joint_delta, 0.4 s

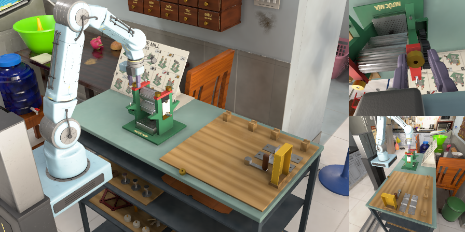R joints 5 13 7 117 -18 59 164, 460 7 214, 0 0 -100, -6 100 0, 32. Torso joints 544. Base. Camera -562 -1096 955, 64 57 -52, 65 -76 -3

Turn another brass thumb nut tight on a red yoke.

R562515580481470509055500 B500500500
